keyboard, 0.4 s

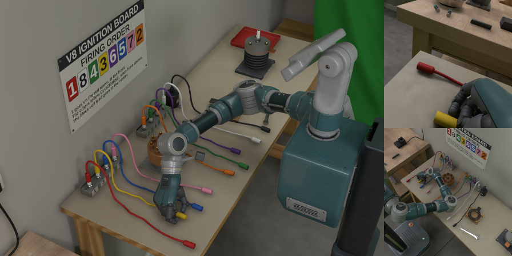R -29 1212 1032, 32 93 -18, -47 0 -88, 12, tips 17 28 106, 18 66 108, 6 43 74, -10 40 66, -21 39 59. Base. Camera 1209, 0 64 77, 100 0 0

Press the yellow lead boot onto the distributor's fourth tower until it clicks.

> d1 f3
